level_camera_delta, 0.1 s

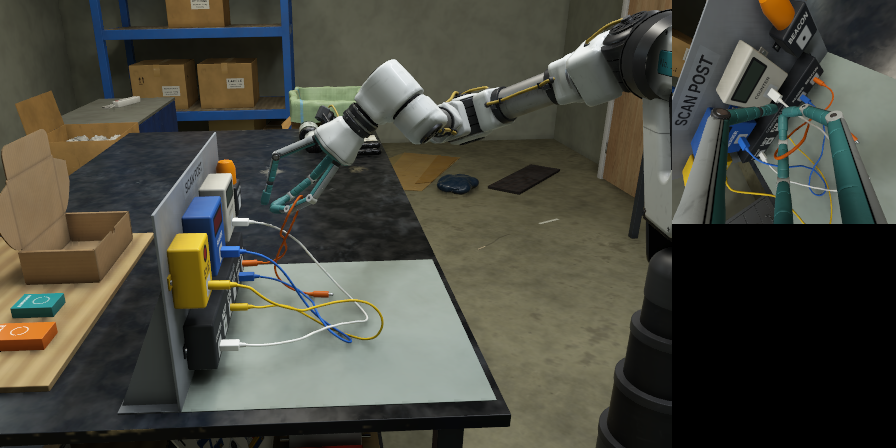R -117 342 986, -71 70 4, 70 70 9, 5, tips 0 -18 199, 5 1 197, -5 1 197. Camera 541, -1 36 93, 100 2 0

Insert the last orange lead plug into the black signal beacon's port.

R506502499500500500495t500500500i495499498m505499498
